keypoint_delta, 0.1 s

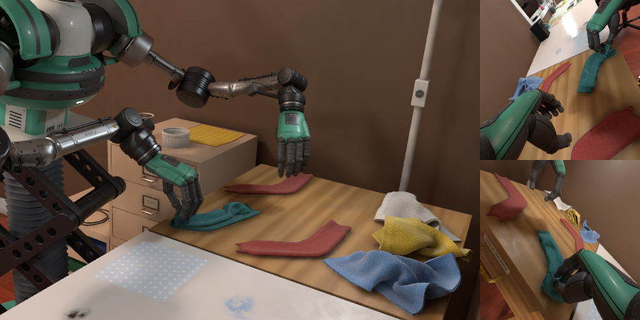R -92 464 983, 12 99 -2, 98 -12 -13, 0, tips 15 43 122, 21 57 125, 4 57 124, -13 54 122, -28 56 109. L 131 408 1139, 1 100 0, 1 0 100, 42, tips 15 -18 124, 21 -75 125, 4 -75 126, -13 -76 122, -27 -78 109. Base. Camera 670, 2 33 94, 100 -7 0

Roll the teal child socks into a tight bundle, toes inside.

R519501498463498503463504503t501506498i500494498m500499500r500500500l500499500 L500500500500500504500500495t500500500i500499500m500500500r500499500l500499500 B500500500
